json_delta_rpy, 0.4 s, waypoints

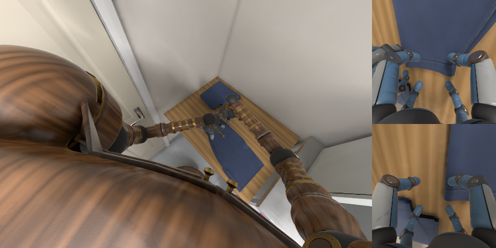R 711 -37 58, 20 -10 -97, -37 91 -17, 100, tips 0 -60 179, 60 0 178, 0 60 179, -60 0 179. L 556 27 63, 33 -15 -93, -88 -41 -25, 100, tips 0 60 179, 60 0 179, 0 -60 179, -60 0 179. Base. Camera 93 29 970, 39 20 -90, 46 -89 0

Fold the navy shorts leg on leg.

{"right": {"position": {"x": 0.0, "y": -0.4, "z": -25.7}, "rotation": {"roll": -0.4, "pitch": 0.1, "yaw": 0.0}, "thumb": {"thumb_x": 0.0, "thumb_y": -0.6, "thumb_z": 0.3}, "index": {"index_x": 0.3, "index_y": 0.1, "index_z": 0.0}, "middle": {"middle_x": 0.0, "middle_y": 0.3, "middle_z": 0.0}, "ring": {"ring_x": 0.3, "ring_y": 0.3, "ring_z": 0.3}}, "left": {"position": {"x": 2.6, "y": -1.1, "z": -26.0}, "rotation": {"roll": -0.7, "pitch": 0.4, "yaw": 0.0}, "thumb": {"thumb_x": 0.0, "thumb_y": 0.5, "thumb_z": 0.0}, "index": {"index_x": 0.6, "index_y": 0.0, "index_z": 0.2}, "middle": {"middle_x": 0.0, "middle_y": -0.4, "middle_z": 0.1}, "ring": {"ring_x": -0.1, "ring_y": 0.0, "ring_z": -0.1}}, "base": {"forward": 0.0, "left": 0.1, "turn_left": 0.0}}
